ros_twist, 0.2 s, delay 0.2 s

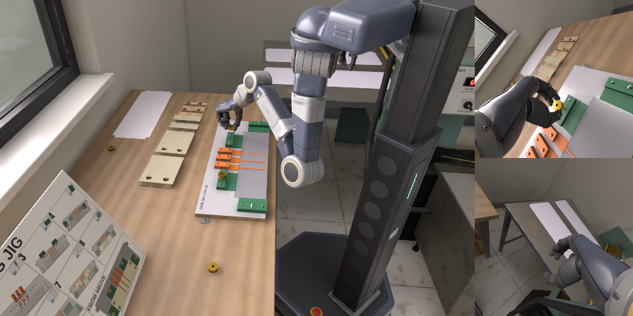R 342 -341 995, -1 0 -100, 94 -34 -1, 37, tips 15 21 125, 24 73 126, 6 72 125, -10 41 66, -21 39 59. L 389 234 900, 0 0 -100, -97 -26 0, 16, tips 15 -30 124, 25 -63 125, 5 -60 124, -10 -43 56, -22 -42 51. Base. Camera -470 918 1578, 62 -51 -60, -64 -77 1

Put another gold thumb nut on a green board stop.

right_twist: {linear: {x: 0.000, y: 0.002, z: 0.001}, angular: {x: 0.00, y: 0.00, z: 0.00}}
right_gripper: {position: 0.037}
right_thumb: {thumb_x: 0.000, thumb_y: 0.000, thumb_z: 0.000}
right_index: {index_x: 0.000, index_y: 0.000, index_z: 0.000}
right_middle: {middle_x: 0.000, middle_y: 0.000, middle_z: 0.000}
right_ring: {ring_x: 0.000, ring_y: 0.000, ring_z: 0.000}
right_little: {little_x: 0.000, little_y: 0.000, little_z: 0.000}
left_twist: {linear: {x: 0.003, y: 0.008, z: -0.044}, angular: {x: 0.00, y: 0.00, z: 0.00}}
left_gripper: {position: 0.001}
left_thumb: {thumb_x: 0.000, thumb_y: 0.000, thumb_z: 0.000}
left_index: {index_x: 0.000, index_y: 0.000, index_z: 0.000}
left_middle: {middle_x: 0.000, middle_y: 0.000, middle_z: 0.000}
left_ring: {ring_x: 0.000, ring_y: 0.000, ring_z: 0.000}
left_little: {little_x: 0.000, little_y: 0.000, little_z: 0.000}
cmd_vel: {linear: {x: 0.000, y: 0.000}, angular: {z: 0.00}}
